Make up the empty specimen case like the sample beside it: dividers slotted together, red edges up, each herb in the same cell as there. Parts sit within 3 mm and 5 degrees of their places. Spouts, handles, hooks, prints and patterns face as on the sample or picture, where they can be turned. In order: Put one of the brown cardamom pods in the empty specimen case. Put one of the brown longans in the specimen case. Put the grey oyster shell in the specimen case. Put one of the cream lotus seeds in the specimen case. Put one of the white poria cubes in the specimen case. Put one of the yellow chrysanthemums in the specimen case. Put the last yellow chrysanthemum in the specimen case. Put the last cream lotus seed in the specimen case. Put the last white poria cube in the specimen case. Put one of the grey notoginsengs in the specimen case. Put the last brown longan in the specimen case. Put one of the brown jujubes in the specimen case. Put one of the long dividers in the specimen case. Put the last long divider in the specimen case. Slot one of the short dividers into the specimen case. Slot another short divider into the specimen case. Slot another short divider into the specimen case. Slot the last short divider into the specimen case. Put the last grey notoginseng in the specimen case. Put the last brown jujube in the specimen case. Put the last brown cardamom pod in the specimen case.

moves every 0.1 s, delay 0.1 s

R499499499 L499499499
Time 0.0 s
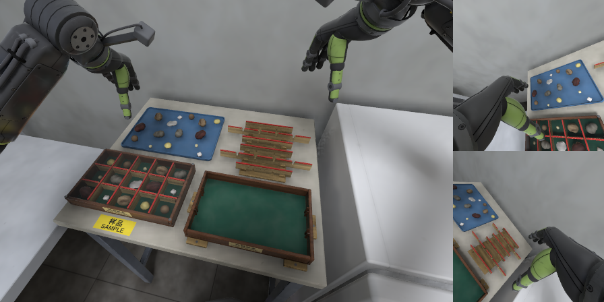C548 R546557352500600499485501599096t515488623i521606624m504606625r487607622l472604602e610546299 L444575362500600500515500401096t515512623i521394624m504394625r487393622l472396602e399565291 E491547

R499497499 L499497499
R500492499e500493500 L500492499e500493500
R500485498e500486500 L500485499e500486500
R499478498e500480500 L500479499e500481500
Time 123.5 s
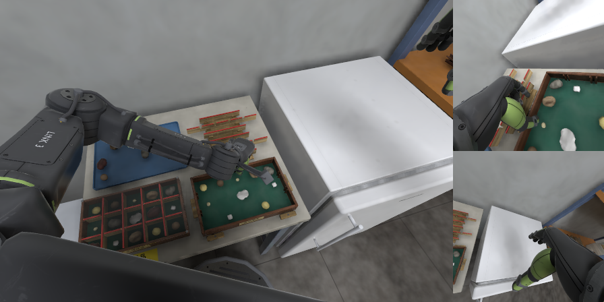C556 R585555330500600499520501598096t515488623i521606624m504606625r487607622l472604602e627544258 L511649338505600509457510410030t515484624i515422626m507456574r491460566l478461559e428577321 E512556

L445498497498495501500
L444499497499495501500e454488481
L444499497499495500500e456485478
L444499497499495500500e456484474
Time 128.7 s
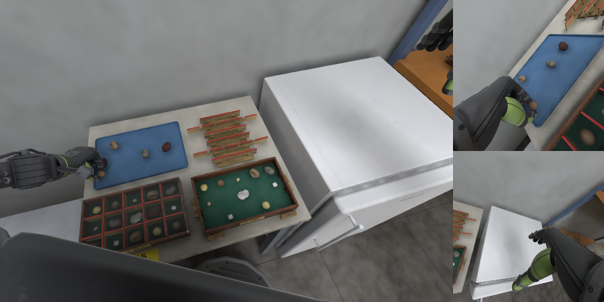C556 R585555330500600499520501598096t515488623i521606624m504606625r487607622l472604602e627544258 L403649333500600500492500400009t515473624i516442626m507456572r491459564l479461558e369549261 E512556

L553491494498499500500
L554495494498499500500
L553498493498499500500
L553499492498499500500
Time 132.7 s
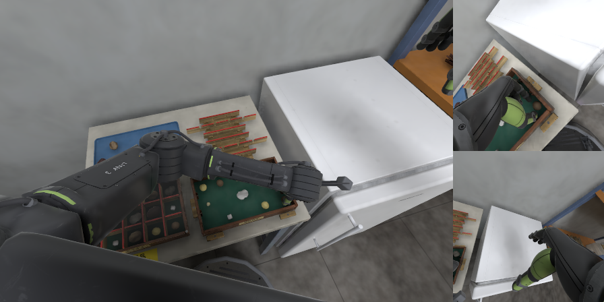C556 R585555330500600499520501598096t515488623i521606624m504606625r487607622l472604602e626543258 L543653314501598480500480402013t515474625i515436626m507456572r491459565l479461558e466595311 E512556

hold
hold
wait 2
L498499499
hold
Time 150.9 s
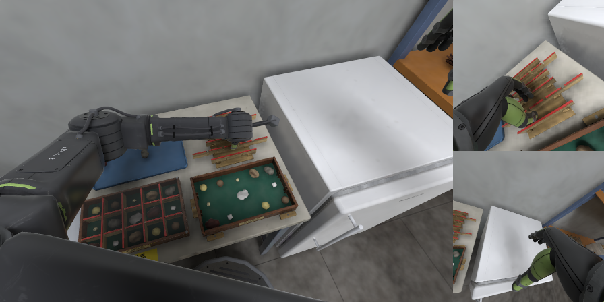C556 R585555330500600499520501598096t515488623i521606624m504606625r487607622l472604602e626544258 L504648360500600499526499404029t515475625i524431626m507431625r490460566l478461559e436587318 E512556

hold
hold
hold
hold
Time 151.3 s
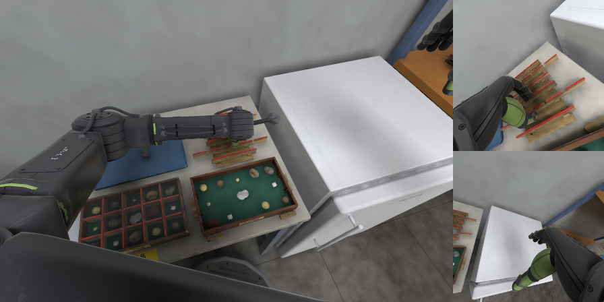C556 R585555330500600499520501598096t515488623i521606624m504606625r487607622l472604602e626544258 L505648362500600500527500404030t515475625i524431625m507431626r490460566l478461559e437587318 E512556

hold
L498500499
hold
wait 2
L499504500t500494500i500505500m500506500
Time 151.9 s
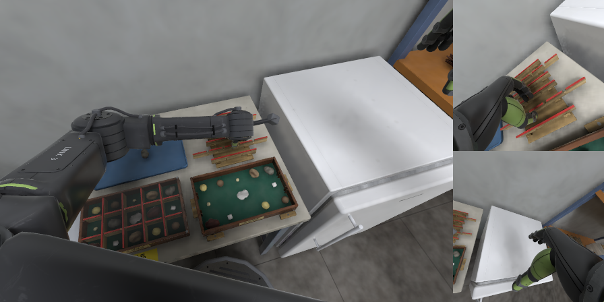C556 R585555330500600499520501598096t515488623i521606624m504606625r487607622l472604602e626544258 L504649362500600500527500404030t515475625i524431625m507431626r490460566l478461559e436588318 E512556

L499510500
L499515499t500495500i500506500m500506500
L499515499t500495500i500506500m500506500
L499511499t500496500i500506500m500506500
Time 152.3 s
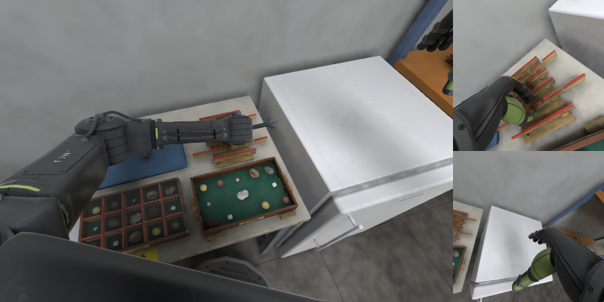C556 R585555330500600499520501598096t515488623i521606624m504606625r487607622l472604602e626544258 L504654362500600500527500404017t515470625i524437626m507438626r490460566l478461559e437589317 E512556

L500506499t500495500i500506500m500506500
L499502500t500495500i500506500m500506500
Lt500495500i500506500m500506500
Lt500495500i500506500m500505500
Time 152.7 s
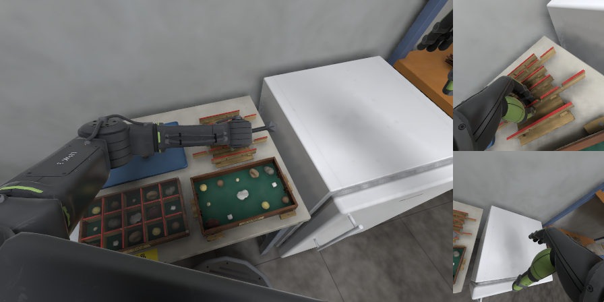C556 R585555330500600499520501598096t515488623i521606624m504606625r487607622l472604602e626544258 L504656362500600500527500404004t515464625i524444626m507445626r490460566l478461559e438591316 E512556

Lt500498499i500502499m500502499
L499499499t500494497i499503498m499503497r500500499l501500499
Lt500493497r500500497l501500497
Lt501492498i499503499m499504499
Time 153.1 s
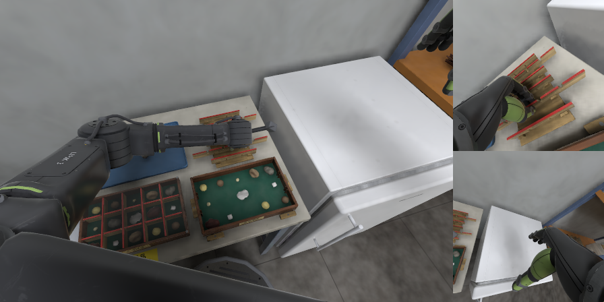C556 R585555330500600499520501598096t515488623i521606624m504606625r487607622l472604602e626544258 L504656362500600500527500404001t515463624i524447625m506447625r490460565l479461559e438591316 E512556

Lm500504499r500500497l500500497
Lt501494499r500500497
hold
Lr500499498l500499498
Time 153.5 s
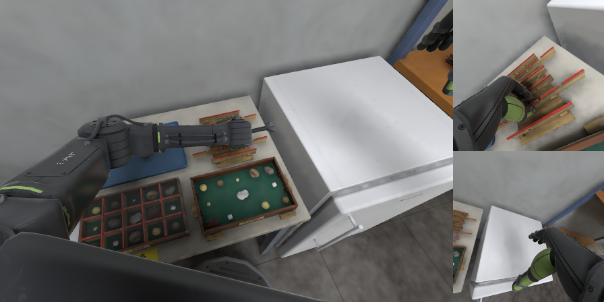C556 R585555330500600499520501598096t515488623i521606624m504606625r487607622l472604602e626544258 L504656362500600500527500404000t515462625i524447626m507447626r490460561l479461555e438591316 E512556

hold
hold
L499493499
L499485499e498492504
L499474498e496488506
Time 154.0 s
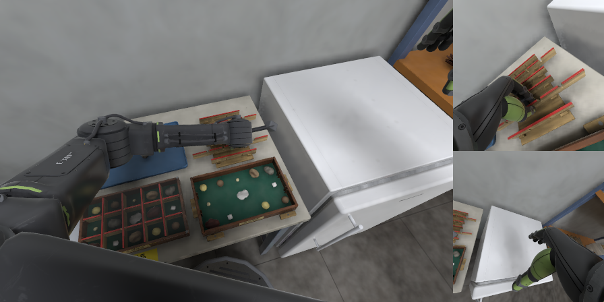C556 R585555330500600499520501598096t515488623i521606624m504606625r487607622l472604602e626544258 L504655362500600500527500404000t515462625i524447626m507447626r490459560l478460554e438591316 E512556

L500466492e495488506
L503470477e496493504
L506480461e499500500
L507489452e503506497
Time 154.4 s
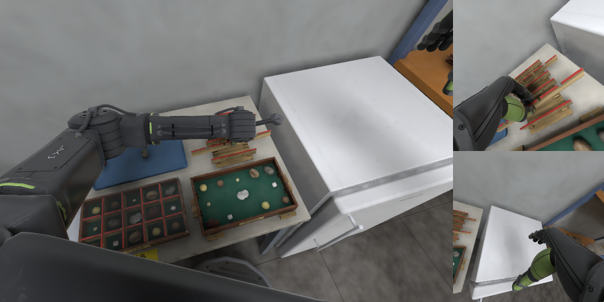C556 R585555330500600499520501598096t515488623i521606624m504606625r487607622l472604602e627543258 L506643355500600500527500404000t515462625i524447626m507447626r490459560l478460554e435586318 E512556

L508496450e506510495
L508502450e510514493
L507505452e511516492
L505510463e509515492
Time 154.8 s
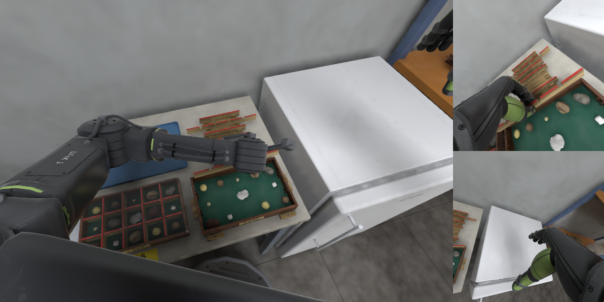C556 R585555330500600499520501598096t515488623i521606624m504606625r487607622l472604602e626544258 L509642334501600501527500404000t515462625i524447626m507447626r490459560l478460554e438591316 E512556

L503514477e506511494
L501509489
hold
hold
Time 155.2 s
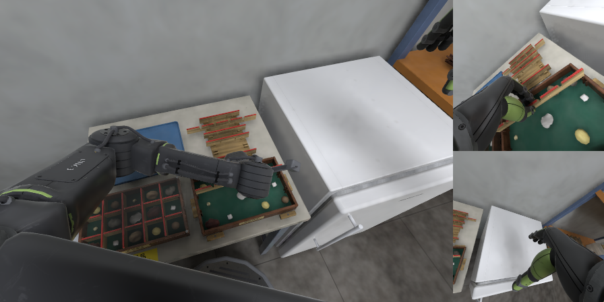C556 R585555330500600499520501598096t515488623i521606624m504606625r487607622l472604602e626544258 L510646325500600500527500404000t515462625i524447626m507447626r490459560l478460554e441595314 E512556

hold
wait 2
L499503500501502500500
L499506500501503501500
L499506499
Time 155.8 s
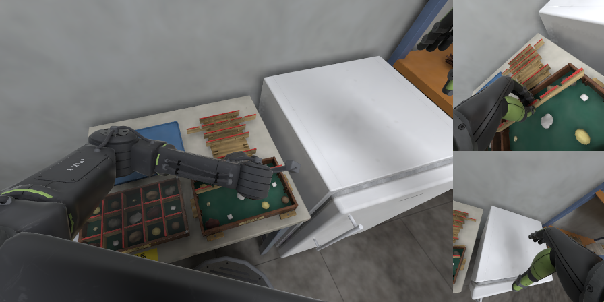C556 R585555330500600499520501598096t515488623i521606624m504606625r487607622l472604602e626544258 L510647326500600501525501403000t515462625i524447626m507447626r490459560l478460554e441595314 E512556

L499504499500501501500
L499504500
L500504500
L499505499
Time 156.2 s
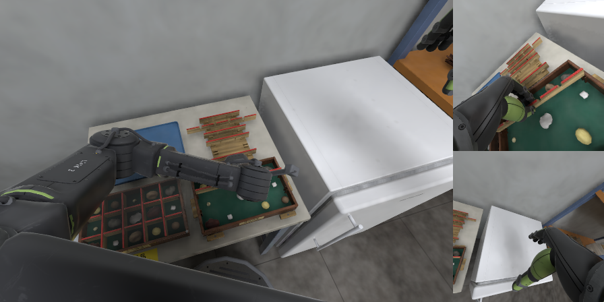C556 R585555330500600499520501598096t515488623i521606624m504606625r487607622l472604602e626544258 L510650326499600501524501403000t515462625i524447626m507447626r490459560l478460554e441596313 E512556

L499506499t500493498r500499499
hold
hold
L499499499
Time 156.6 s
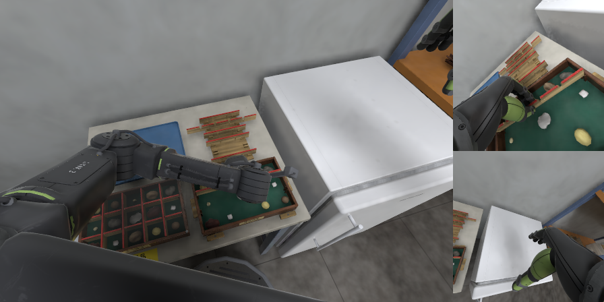C556 R585555330500600499520501598096t515488623i521606624m504606625r487607622l472604602e626544258 L510652326499600501524501403000t515462625i524447626m507447626r490458559l478460554e441597313 E512556

hold
L499500499
L499502499
L499505499
L499506499
L499506499
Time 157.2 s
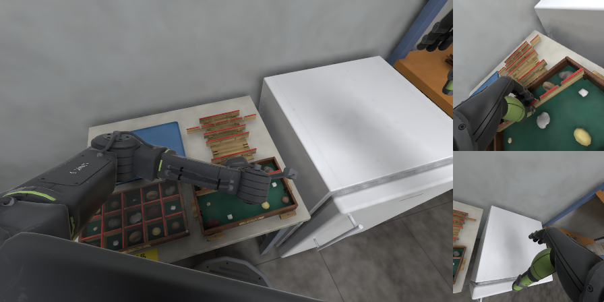C556 R585555330500600499520501598096t515488623i521606624m504606625r487607622l472604602e626544258 L510653326499600501524501403000t515462625i524447626m507447626r490458559l478460554e441597312 E512556

L499506499
L499505499
L499503499
L499502499
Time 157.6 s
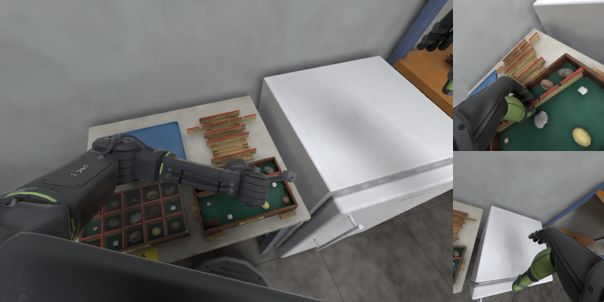C556 R585555330500600499520501598096t515488623i521606624m504606625r487607622l472604602e626544258 L510656326499600501524501403000t515462625i524447626m507447626r490458559l478460554e441599311 E512556

hold
hold
Lt500495498i500502499m500503498
L499499500t500498500i500501500m500501500
L499497500t500501500i500499500m500499500
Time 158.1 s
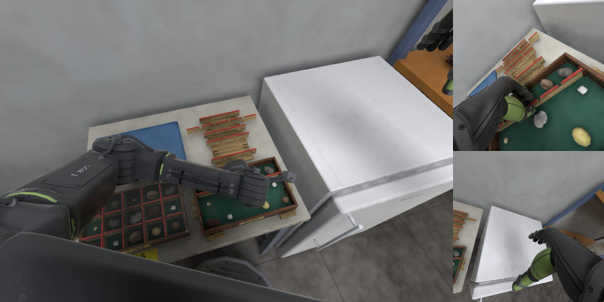C556 R585555330500600499520501598096t515488623i521606624m504606625r487607622l472604602e626544258 L510656326499600501524501403000t515462625i524447626m507447626r490458559l478460554e441599311 E512556

L499496500t500503500i500497500m500497500
L499494499t500505499i500494500m500495499
L499491500t500515499i499486500m500484499r500501503l500500502
L498482503t500511500i500487500m500486500r500502503l500500503e499490507
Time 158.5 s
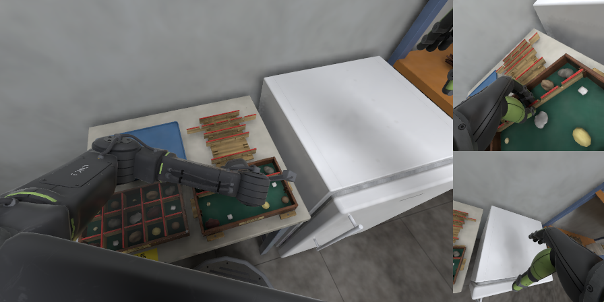C556 R585555330500600499520501598096t515488623i521606624m504606625r487607622l472604602e626544258 L510655326499600501524501403007t515465625i524443626m507444625r490458559l478460554e441599311 E512556

L497475510r500502504l500500503
L494476526t500501500r500501503
L490483541500499499500l500500502
L487489550r500500502e487482510
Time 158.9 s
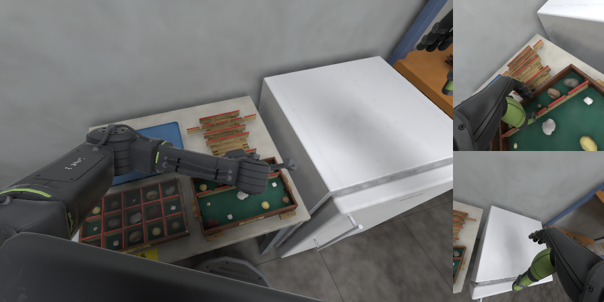C556 R585555330500600499520501598096t515488623i521606624m504606625r487607622l472604602e626544258 L509647331499600501524501403031t515476624i524431626m507430625r490460563l478460557e439594315 E512556

L487494552e489483509
L487497552500499499500r500499502l501501502e493486507
L488498550e497489505
L487499551e500490505
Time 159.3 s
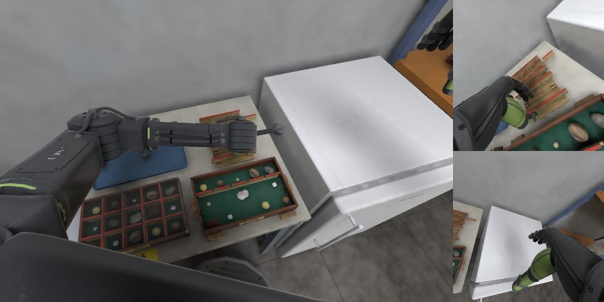C556 R585555330500600499520501598096t515488623i521606624m504606625r487607622l472604602e626543258 L505644353499600500525500403031t515476624i524431626m507430625r490460565l478460559e434586318 E512556

L487501551501499499500e504492505
L487504550e508494504
L488505549e513495504
L490507540
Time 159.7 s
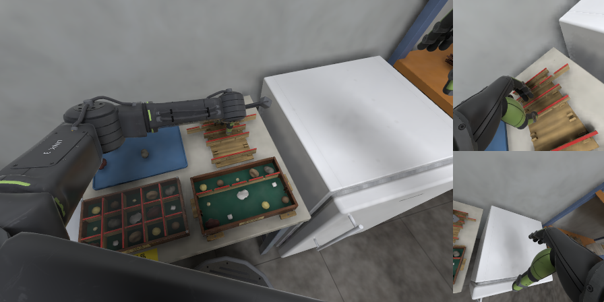C556 R585555330500600499520501598096t515488623i521606624m504606625r487607622l472604602e626544258 L500645376500600500526500404031t515476624i524430626m507430625r490459566l479461560e436583320 E512556

L493508529
L496505514
hold
hold
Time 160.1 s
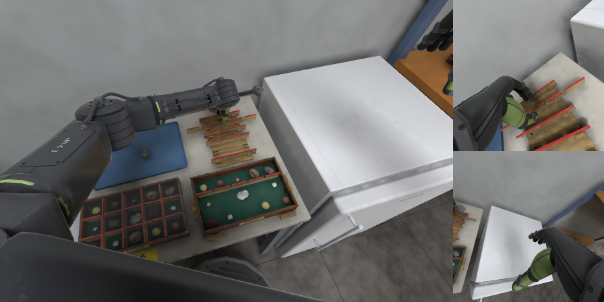C556 R585555330500600499520501598096t515488623i521606624m504606625r487607622l472604602e626544257 L497648389500600500526500404031t515476624i524430626m507430625r490459566l479461560e440582321 E512556

L499499499500499500500
L499499499
hold
hold
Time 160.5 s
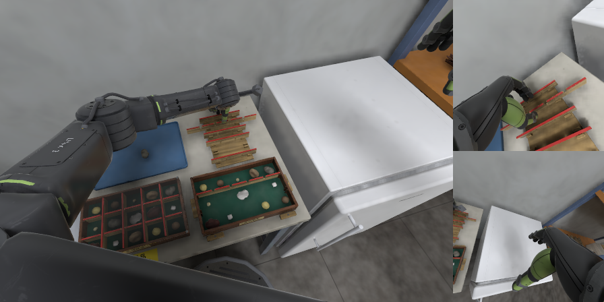C556 R585555330500600499520501598096t515488623i521606624m504606625r487607622l472604602e627544258 L497649389500600500527500404031t515476624i524430626m507430625r490459566l479461560e441582321 E512556

hold
L499505499t500495500i500506500m500505500
L499511499
L499515499i500506500m500505500
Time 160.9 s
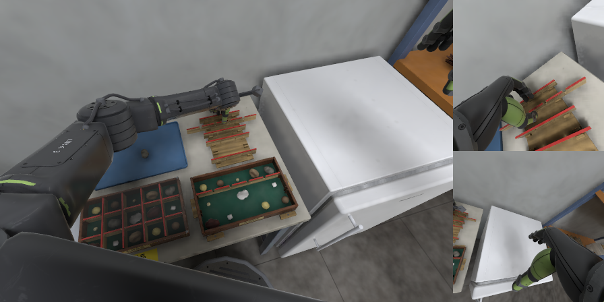C556 R585555330500600499520501598096t515488623i521606624m504606625r487607622l472604602e627544258 L497650389500600500527500404025t515474624i524434626m507433625r490459566l479461560e441583321 E512556

L499515499t500496500i500506500m500505500
L499512499t500496500i500506500m500505500
L499506499i500507500m500506500
L499502499t500496500i500507500m500506500
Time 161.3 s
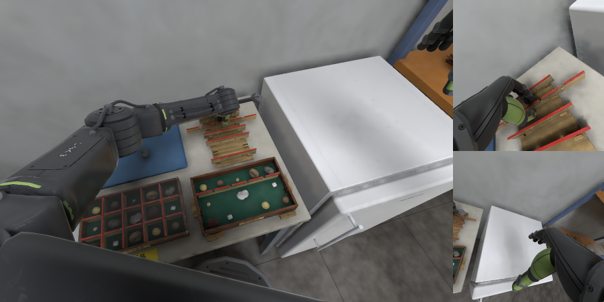C556 R585555330500600499520501598096t515488623i521606624m504606625r487607622l472604602e626544257 L497656389500600500527500404013t515469624i524441626m507439626r490459566l479461560e443586319 E512556

Lt500496500i500507499m500506499
Lt500496500m499506500
Lt500496500m499505500
Lt500499500i499501500m499500500
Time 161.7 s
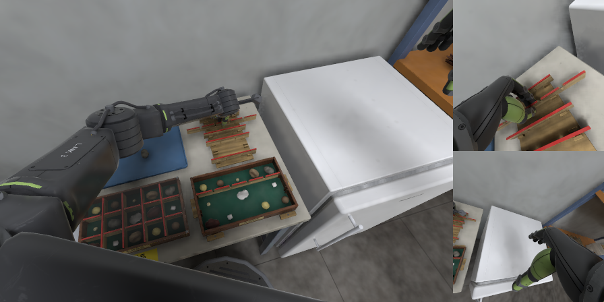C556 R585555330500600499520501598096t515488623i521606624m504606625r487607622l472604602e626544258 L497657389500600500527500404003t515465624i524448625m506447625r490459566l479461560e444586319 E512556

Lt500495498i498503499m500501498r500500498l500500498
Lr500500497l500500497
Lt500494498i499505498m500503499
Lr500500497l501500497
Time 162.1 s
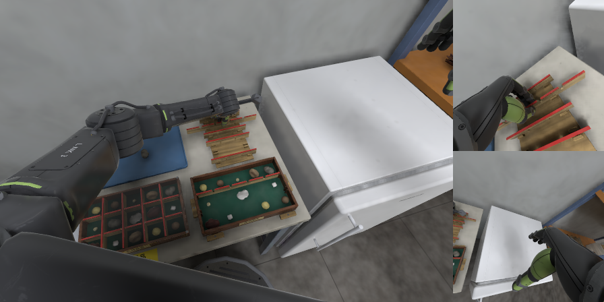C556 R585555330500600499520501598096t515488623i521606624m504606625r487607622l472604602e626544258 L497657389500600500527500404001t515464624i523448625m506447624r490460564l479461558e444586319 E512556

Lr500500497
Li499504499r500500497l500499498
L499498499
L499492499
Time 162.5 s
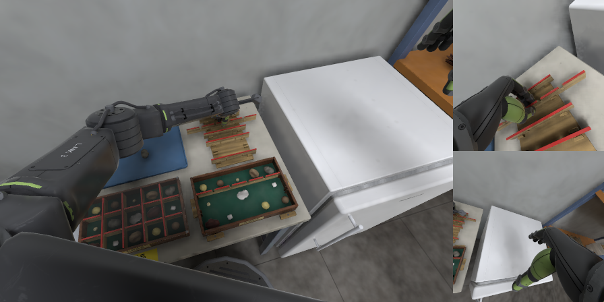C556 R585555330500600499520501598096t515488623i521606624m504606625r487607622l472604602e626544257 L497657389500600500527500404001t515464624i524448626m506448625r490460561l479460555e444586319 E512556

L499483498r499499499l500499499
L500471494e489487505
L502463487e486484506
L505470471e484491502
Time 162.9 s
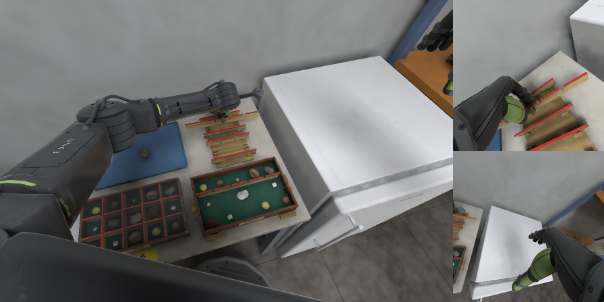C556 R585555330500600499520501598096t515488623i521606624m504606625r487607622l472604602e626544257 L497648387500600500527500404001t515464624i524449626m506448625r490459560l478459554e441583320 E512556

L509482455e486500498
L511493446e490506496
L512498445e495509495
L512500445e500510495
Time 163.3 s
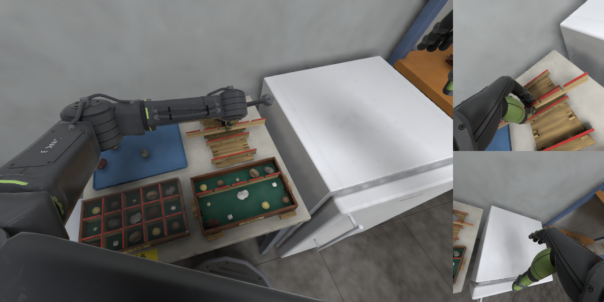C556 R585555330500600499520501598096t515488623i521606624m504606625r487607622l472604602e627544258 L501641369500600501527501404001t515464624i524449626m506448625r490459560l478459554e434582320 E512556

L512500444e503511495
L513501444e507513495
L512501445e511514494
L512500445e514515494
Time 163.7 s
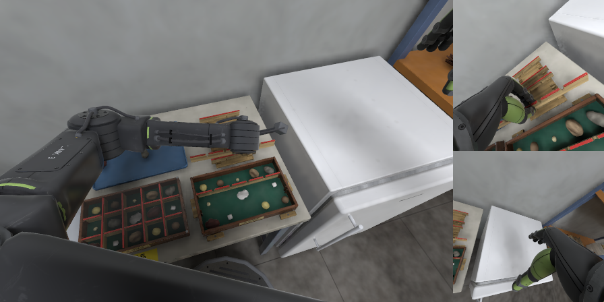C556 R585555330500600499520501598096t515488623i521606624m504606625r487607622l472604602e626544258 L507641345501600501527501404001t515464624i524449626m506448625r490459560l478459554e435587318 E512556

L512500444e517516493
L512502445e520517491
L511504448e522517489
L508510460500501500500
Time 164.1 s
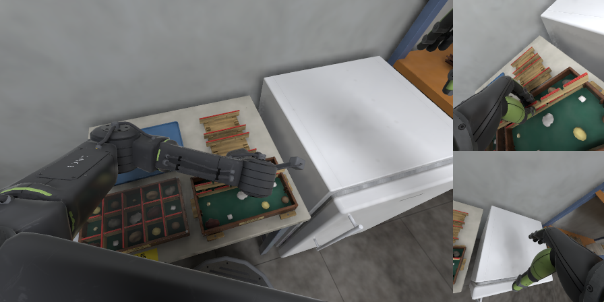C556 R585555330500600499520501598096t515488623i521606624m504606625r487607622l472604602e626544258 L512642322501600501527500404001t515464624i524449626m506448625r490459560l478459554e442594315 E512556

L505514473
L502510487
L500503496
hold
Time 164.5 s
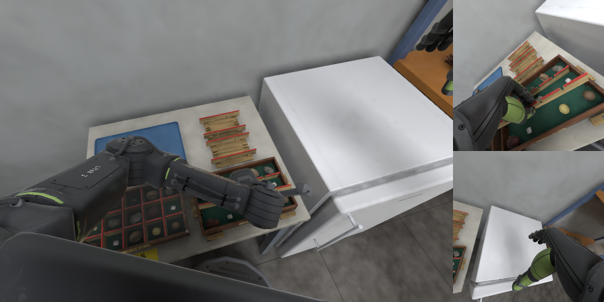C556 R585555330500600499520501598096t515488623i521606624m504606625r487607622l472604602e626544258 L514646312501600501527501404001t515464624i524449626m506448625r490459560l478459554e447599311 E512556

hold
L499502500502497501500e509489508
L499505501504494501500e516482513
L500505501e512487509
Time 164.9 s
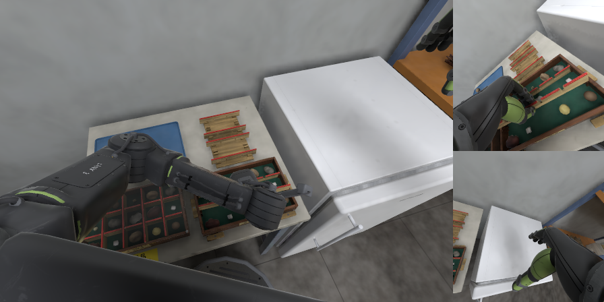C556 R585555330500600499520501598096t515488623i521606624m504606625r487607622l472604602e626544258 L514647312500600503529503404001t515464624i524449626m506448625r490459560l478459554e449598312 E512556

L499504500501498500500
L498503499
L498504499t502495499r500499499
L499505499
